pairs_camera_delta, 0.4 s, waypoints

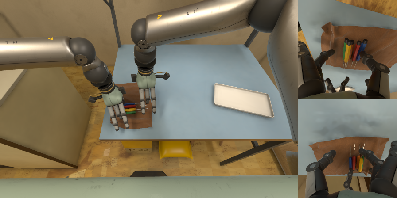R -13 -22 637, 0 58 82, 13 81 -57, 60, tips 0 -39 145, 23 102 129, 0 38 146, -23 103 129. L -121 45 622, 22 58 79, -14 -78 61, 66, tips 0 42 145, 23 -101 131, 0 -41 147, -23 -102 129. Base. Camera 575, 0 -57 -82

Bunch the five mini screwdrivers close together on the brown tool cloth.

R: position x=+0 y=+0 z=+0 rotation rx=+0.0 ry=+0.1 rz=+0.0 grip=+13 thumb thumb_x=+0 thumb_y=-10 thumb_z=+2 index index_x=+0 index_y=+0 index_z=+0 middle middle_x=+0 middle_y=+11 middle_z=+2 ring ring_x=+0 ring_y=+0 ring_z=+0 | L: position x=+0 y=+0 z=+0 rotation rx=+0.0 ry=+0.0 rz=+0.0 thumb thumb_x=+0 thumb_y=+0 thumb_z=+0 index index_x=+0 index_y=-2 index_z=-1 middle middle_x=+0 middle_y=+0 middle_z=+0 ring ring_x=+0 ring_y=+0 ring_z=+0 | base forward=+0 left=+0 turn_left=+0.0
